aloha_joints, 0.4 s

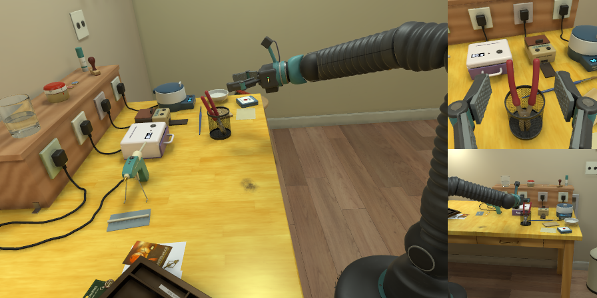R joints 21 0 111 95 46 -109, 649 -50 182, 88 43 -19, 44 -90 0, 67. Torso joints 155. Camera 95 628 489, 58 -63 -52, -77 -64 -8
[0.371, -0.002, 1.942, 1.659, 0.806, -1.899, 0.70, 0.155]

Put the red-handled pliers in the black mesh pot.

[0.376, -0.008, 1.940, 1.650, 0.811, -1.887, 0.70, 0.155]
